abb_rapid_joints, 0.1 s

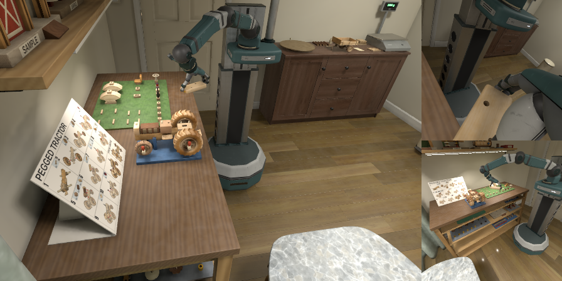R joints 40 65 45 109 -158, 458 -369 1022, -20 -13 -97, -53 85 0, 96, tips 15 -23 117, 22 114 120, 5 113 122. Torso joints 716. Base. Camera 1621 -485 1560, -79 15 -59, 15 99 4
MoveAbsJ [40.1,65.3,44.9,109.1,-157.6], vmax, fine, tool0;
g_MoveTo 96.0;
Set_thumb [15.3,-23.3,117.2];
Set_index [21.6,113.6,119.7];
Set_middle [4.6,113.3,121.5];
Set_torso [716.2];
Set_base [0.0,0.0,0.0];

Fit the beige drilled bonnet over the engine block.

MoveAbsJ [40.2,65.3,45.0,109.0,-157.7], vmax, fine, tool0;
Set_thumb [14.4,-11.6,121.1];
Set_index [19.7,98.6,124.7];
Set_middle [4.8,105.1,123.0];
Set_base [0.0,0.0,2.0];
